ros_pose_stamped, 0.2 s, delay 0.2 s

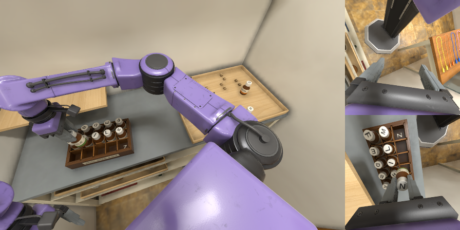R 515 56 196, -1 -1 -100, -88 48 1, 28. L 239 200 165, -50 1 -86, -54 77 32, 94. Base. Head -44 55. Camera 102 -50 640, 41 -40 -82, -69 -72 0
right_pose: {position: {x: 0.5150, y: 0.0556, z: 0.1956}, orientation: {x: 0.511, y: -0.859, z: 0.000, w: 0.009}}
right_gripper: {position: 0.0278}
left_pose: {position: {x: 0.2394, y: 0.2000, z: 0.1654}, orientation: {x: 0.323, y: -0.910, z: -0.091, w: 0.244}}
left_gripper: {position: 0.0940}
base: {forward: 0.0000, left: 0.0000, turn_left: 0.000}
head: {pan: -0.768, tilt: 0.963}

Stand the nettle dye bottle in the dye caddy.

right_pose: {position: {x: 0.5325, y: 0.1146, z: 0.1569}, orientation: {x: 0.511, y: -0.860, z: 0.001, w: 0.001}}
right_gripper: {position: 0.0004}
left_pose: {position: {x: 0.2392, y: 0.1998, z: 0.1654}, orientation: {x: 0.323, y: -0.910, z: -0.090, w: 0.244}}
base: {forward: 0.0000, left: 0.0001, turn_left: 0.000}
